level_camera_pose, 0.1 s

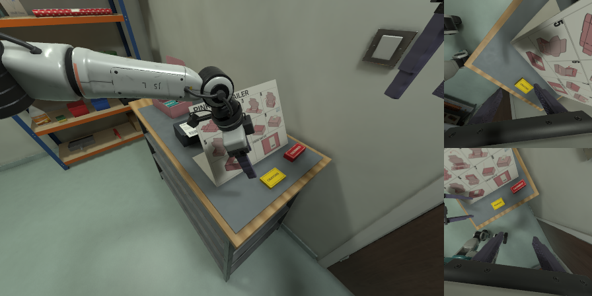R 360 118 287, 0 100 0, 100 0 0, 80. L 82 356 337, 38 92 13, -3 -12 99, 87. Base. Head 0 42. Camera 520, 0 67 74, 100 0 0
R590529322500600500600500500080 L521589334538592513497488599087 B500500500 E500500

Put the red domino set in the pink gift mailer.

R590530322 L531596338540589521469492595087
